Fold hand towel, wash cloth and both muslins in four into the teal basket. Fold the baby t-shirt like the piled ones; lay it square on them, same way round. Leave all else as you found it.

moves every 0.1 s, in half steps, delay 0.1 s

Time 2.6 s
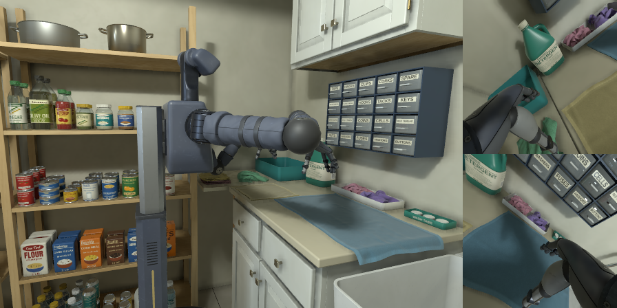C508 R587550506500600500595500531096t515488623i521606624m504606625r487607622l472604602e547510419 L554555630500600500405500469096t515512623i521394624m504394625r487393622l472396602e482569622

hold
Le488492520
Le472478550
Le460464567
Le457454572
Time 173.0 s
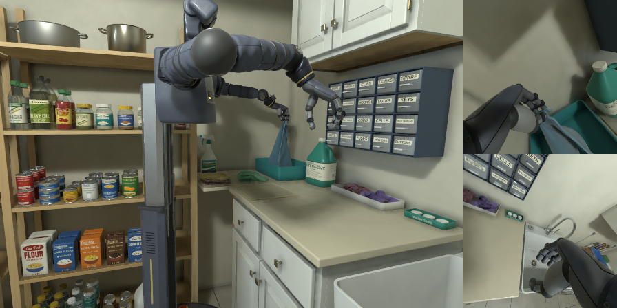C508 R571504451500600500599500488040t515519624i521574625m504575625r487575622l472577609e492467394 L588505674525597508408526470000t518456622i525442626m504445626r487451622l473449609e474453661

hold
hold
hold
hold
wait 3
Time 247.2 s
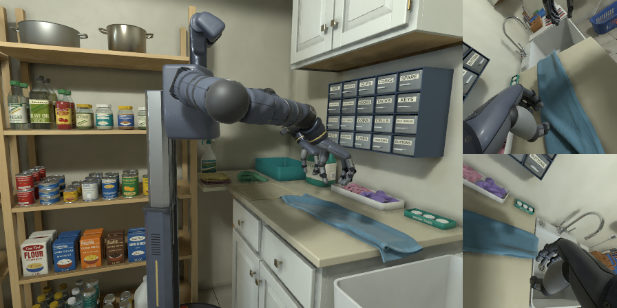C508 R581546451501600499600499496032t515524624i521570625m504570625r487570622l472572609e499491394 L589556533500600501439499579031t515477624i520431625m504430626r488430622l472428609e552471620

hold
hold
L507504479498504498500t500504500i501495500m500496500r500495500l500496500e511496476
L517506458498508498500t500512500i501487500m500487500r500489500l500487500e521494455
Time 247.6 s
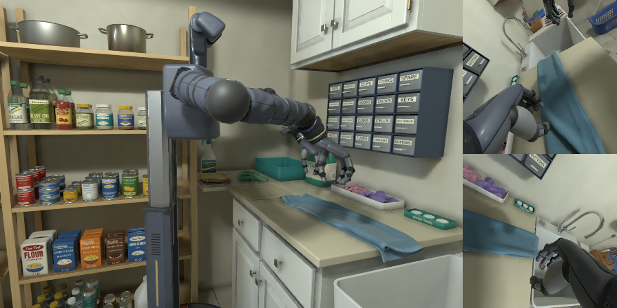C508 R581546451500600500600500496032t515524624i521570625m504570625r487570622l472572609e500491394 L590556532500600500439500579031t515477624i520431625m504430626r488430622l472428609e552470619

L522510447500508500500t500515500i500485500m500485500r500488500l501488500e524500447
L523514445500510500500r500489500
L523518445500512500500
L526522446500512500500l500498500
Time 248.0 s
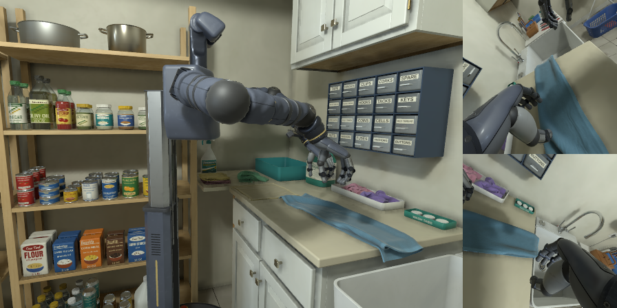C508 R581546451500600500600500496032t515524624i521570625m504570625r487570622l472572609e500491394 L594559521500600500445500583061t514491624i521415625m504415626r488416622l473415609e557470609

L524526449500512500500
L522530451500512498500l499498500
L522532453498512498500
L523536457498512500500
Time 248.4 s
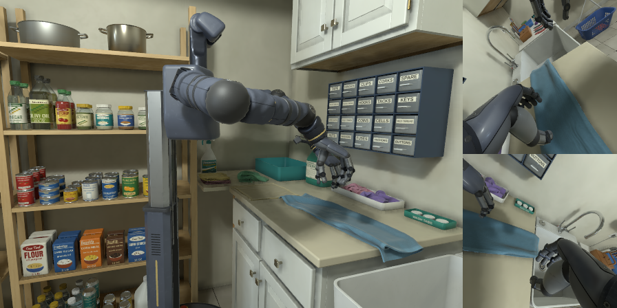C508 R581546451500600500600500496032t515524624i521570625m504570625r487570622l472572609e500491394 L599565510500600500453500588062t514492624i521415625m504414626r488414622l473413609e561475596

L519538461500512500500
L516540468500512498500
L515542472500510498500
L513546478
